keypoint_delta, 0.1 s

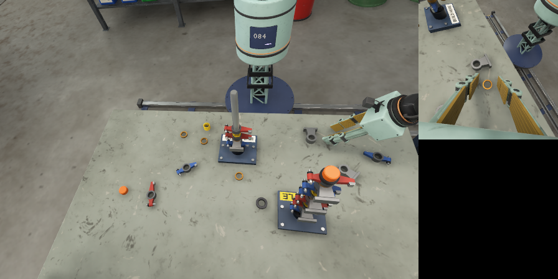R 370 793 485, -40 86 31, 62 0 79, 58. Camera 837, -12 84 53, 99 14 0

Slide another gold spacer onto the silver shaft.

R500502500501500500501499500
